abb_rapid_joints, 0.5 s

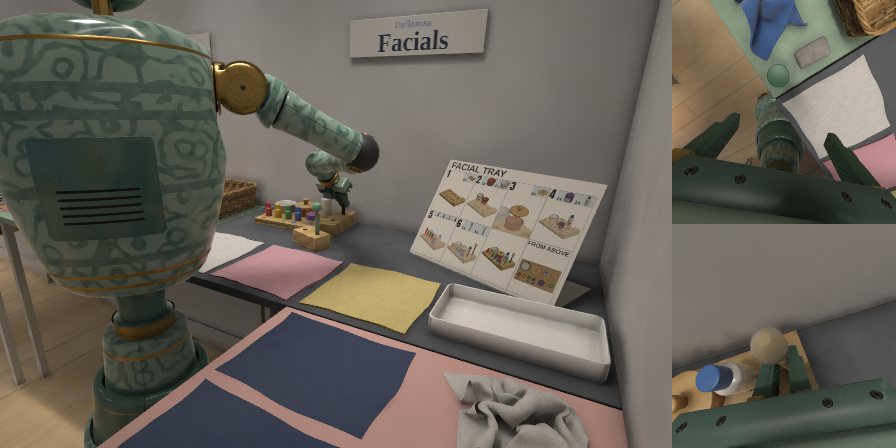R joints 2 64 -12 98 43 -77 97, 437 -589 86, 40 -51 -76, -77 -64 2, 12. L joints 96 25 -94 122 121 -104 129, 343 59 228, 0 0 -100, 0 -100 0, 110. Torso joints 376. Base. Camera -855 -193 448, 91 -26 -31, -27 -96 1
T_ROB_R: MoveAbsJ [2.2,63.7,-12.2,97.6,43.4,-77.2,96.9], vmax, fine, tool0;
T_ROB_R: g_MoveTo 12.3;
T_ROB_L: MoveAbsJ [95.7,25.2,-94.3,121.8,120.9,-104.3,129.5], vmax, fine, tool0;
T_ROB_L: g_MoveTo 110.0;
Set_torso [375.8];
Set_base [0.0,0.0,0.0];

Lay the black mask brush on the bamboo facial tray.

T_ROB_R: MoveAbsJ [2.2,63.2,-12.5,97.1,42.7,-76.6,96.8], vmax, fine, tool0;
T_ROB_R: g_MoveTo 8.6;
T_ROB_L: MoveAbsJ [95.7,25.1,-94.4,121.7,120.9,-104.3,129.5], vmax, fine, tool0;
Set_base [0.0,-0.2,0.0];
